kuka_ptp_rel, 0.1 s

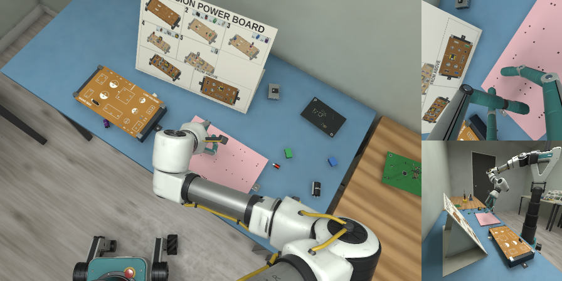R joints 41 65 -86 123 13 -76 -72, 500 -352 110, 49 -28 -83, -70 44 -56, 55, tips 0 54 154, 21 12 199, -21 12 200. Torso joints 480. Base. Camera 147 -331 983, 34 -3 -94, -1 -100 3

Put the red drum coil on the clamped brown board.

PTP_REL {A1 0.03, A2 -0.10, A3 -0.01, A4 -0.01, A5 0.01, A6 -0.13, A7 -0.01}
GRIP(55.1)
SET_base({forward -3.6, left -12.0, turn_left -0.03})
